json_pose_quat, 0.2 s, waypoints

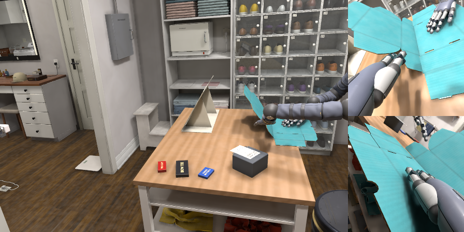R 422 -49 797, 19 27 -94, 70 64 32, 30, tips 55 104 75, 26 143 98, 5 154 101, -17 145 97, -40 122 86. L 592 265 898, -11 -12 -99, -29 95 -9, 30, tips 55 -104 74, 27 -144 97, 4 -154 102, -18 -145 97, -40 -123 85. Base. Camera 648 1600 1523, 31 -88 -36, -95 -31 -7
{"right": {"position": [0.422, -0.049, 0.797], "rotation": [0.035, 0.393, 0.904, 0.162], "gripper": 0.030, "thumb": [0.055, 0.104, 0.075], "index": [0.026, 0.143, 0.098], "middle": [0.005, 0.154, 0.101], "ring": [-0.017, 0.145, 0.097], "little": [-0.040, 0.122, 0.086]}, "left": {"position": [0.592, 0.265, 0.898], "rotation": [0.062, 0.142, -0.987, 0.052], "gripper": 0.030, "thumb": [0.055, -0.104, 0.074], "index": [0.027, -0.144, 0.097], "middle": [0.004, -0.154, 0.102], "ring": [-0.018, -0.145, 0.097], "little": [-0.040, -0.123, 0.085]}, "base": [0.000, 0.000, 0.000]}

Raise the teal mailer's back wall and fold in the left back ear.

{"right": {"position": [0.421, -0.051, 0.782], "rotation": [0.010, 0.401, 0.907, 0.127], "gripper": 0.015, "thumb": [0.056, 0.104, 0.074], "index": [0.026, 0.141, 0.099], "middle": [0.004, 0.143, 0.113], "ring": [-0.019, 0.134, 0.107], "little": [-0.040, 0.123, 0.085]}, "left": {"position": [0.596, 0.266, 0.895], "rotation": [0.063, 0.142, -0.986, 0.052], "gripper": 0.029, "thumb": [0.055, -0.105, 0.074]}}
